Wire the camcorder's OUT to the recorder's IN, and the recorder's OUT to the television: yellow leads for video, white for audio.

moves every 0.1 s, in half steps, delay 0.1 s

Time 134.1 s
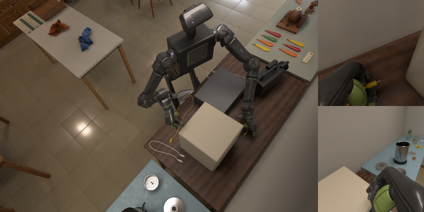C560 R496787375567571478469500405000t521544580i517548624m506544574r490540566l478539560e431812438 L608874385469591472433500574012t517472607i517434608m506457574r490460566l479461560e623802487

L500504502
L500504502
L500498502
hold
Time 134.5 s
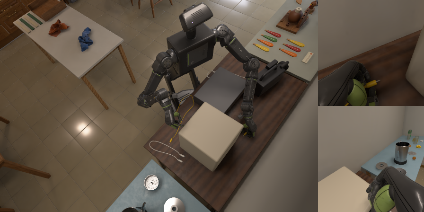C560 R495786376567571478469500405000t521544580i517548624m506544574r490540566l478539560e431812438 L608875386469591472433500574012t517472606i517434607m506457574r490460566l479461560e623802487

L502498502t500501500
hold
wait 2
L500496502498500500500
Lt500495500i500505500
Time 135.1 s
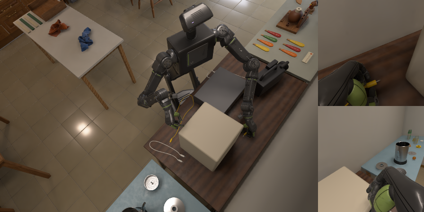C560 R496787375567571478469500405000t521544580i517548624m506544574r490540566l478539560e431812438 L608875386469591472433500574012t517472606i517434608m506457574r490460566l479461560e623802487

hold
Li500505500
Li500505500
Lt500499500i501505500
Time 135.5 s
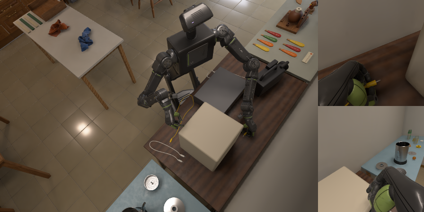C560 R496787375567571478469500405000t521544580i517548624m506544574r490540566l478539560e431812438 L608875385469590471433500574005t517468606i518439608m506457574r490460566l479461560e623802487

Lt500498500i501505500
Lt500497500i501505500
Lt501496498i501504498
Lt502485491i503514490m500500498r500500498l500500498
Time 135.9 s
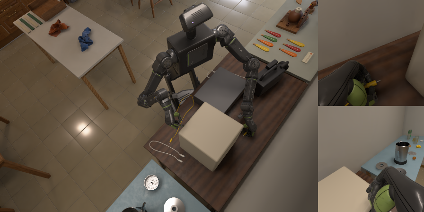C560 R496787375567571478469500405000t521544580i517548624m506544574r490540566l478539560e431812438 L608875385469590471433500574002t517466607i519443609m506457574r490460566l479461560e623802487

Lt504476483i505522481m500500497r500500497
Lt504474482i506524480m500500497r500500497l501500497
Lt504473481i507526479m500500497r500500497
Lt503477485i506523483m500500497r500500497l501499498
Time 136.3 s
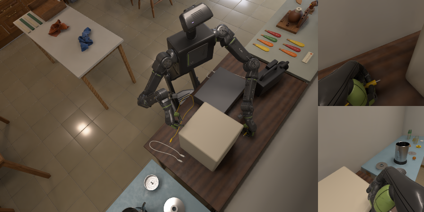C560 R496787375567571478469500405000t521544580i517548624m506544574r490540566l478539560e431812438 L608875385469590471433500574000t518464605i519444608m507456571r490460563l479461557e623802487

Lt502481488i505520486m500500497r500500497l500500498
Lt502485491i504517489m500500497r500500497l500500498
Lt501488493i503514491m500500497l500500498
L501490504m500500497r500499497l500499498
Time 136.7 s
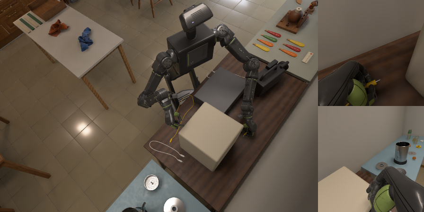C560 R496787375567571478469500405000t521544580i517548624m506544574r490540566l478539560e431812438 L608875385469591471433500574000t518464606i519444608m507456567r490460560l479460554e623802487

L501478506
L501466508498500502500m500500497l500499498
L501454510495500503500
L502438514495500505500m500499498r499499499
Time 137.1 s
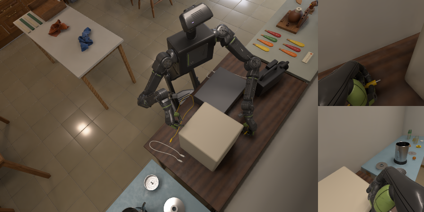C560 R496787375567571478469500405000t521544580i517548624m506544574r490540566l478539560e431812438 L608869386468590470433501574000t518465606i519444608m507456564r490459557l478459552e627800490

L502422516495502507500e537464522
L501406518495502507500t501486492i503515490m500499500r500499499l500499499e541456526
L501394520493500507500t502484491i504516489r500498499e540454528
L501388522493500509500t502482489i504519487
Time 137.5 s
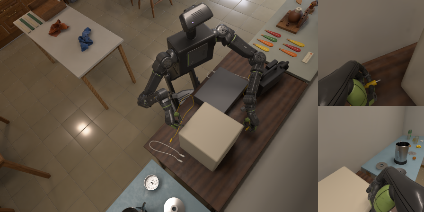C560 R496787375567571478469500405000t521544580i517548624m506544574r490540566l478539560e431812438 L608851390464587466433501574000t518465606i519444608m507455562r490458556l478458551e636791496

L501388522495502509500t503479486i505521484
L499390520493502509500t503477484i505523482
L499394520493500509500t503474482i506525479e523456524
L501406518495500507500t504473480i507526477e518458517
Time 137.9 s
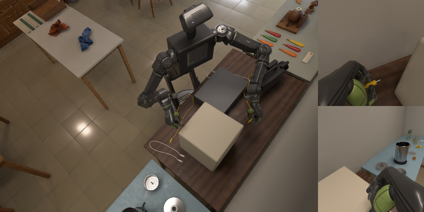C560 R496786376567571478469500405000t521544580i517548624m506544574r490540566l478539560e431812438 L608827394458582462433501574000t518464606i519444608m507455563r490457556l478458551e642782503

L502420514495502507500t504476483i506524480e512466512
L500440512
L501456508497500504500t503480487i505521484m500499499r500499499l500500499
L499478506t502484490i504517487m500499498r500499498l500499499
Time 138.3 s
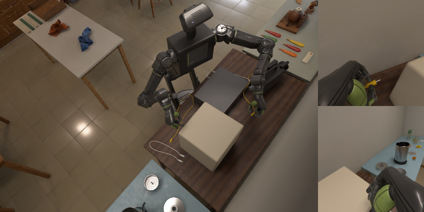C560 R496786376567571478469500405000t521544580i517548624m506544574r490540566l478539560e431812438 L608811396455579459433500575000t518464606i519444608m507455563r490457556l478458551e644776506

L499492504t501488493i503514491
Lr500501500
Lm500500501l501501501
hold
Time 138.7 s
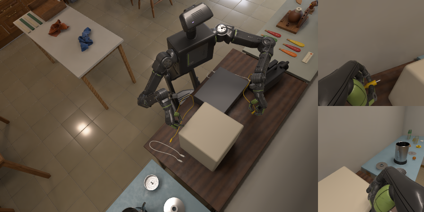C560 R496787375567571478469500405000t521544580i517548624m506544574r490540566l478539560e431812438 L608809397454579459433500574001t518465606i519444608m507454561r490456555l478457550e645776506

L500498502 B497499504
B493497513
B487495524
B481493533
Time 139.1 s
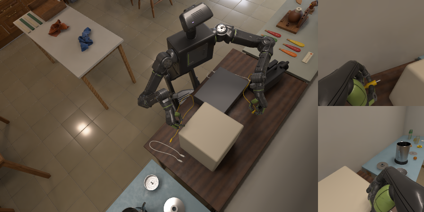C560 R498787376567571480471500404000t521544580i517548624m506544574r490540566l478539560e431812437 L610809400455579458431500573001t518465606i519444608m507454562r490457555l478458550e643776513

B476491541
B472488550
B468486557
B464485564
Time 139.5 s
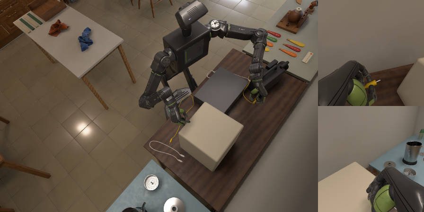C560 R508786383570571489485500401000t521544580i517548624m506544574r490540566l478539560e434812433 L616809422462579452422500562001t518465606i519444608m507454562r490457555l478458550e632776540

B461484569
B459482574
B457481577
B456480579
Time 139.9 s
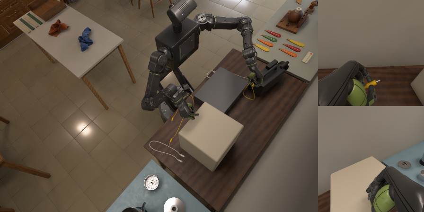C560 R523786396570571504506500400000t521544580i517548624m506544574r490540566l478539560e440812429 L619809457473579445410500544001t518465606i519444608m507454562r490457555l478458550e608776577

B456480579
B457481578
B458481576
B460482572
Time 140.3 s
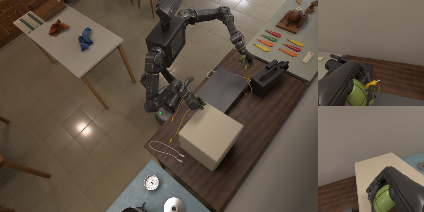C560 R535786413567571521530500405000t521544580i517548624m506544574r490540566l478539560e447812425 L613809496487579440402500521001t518465606i519444608m507454562r490457555l478458550e575776609

B462484568
B465485563
B469487557
B473489549
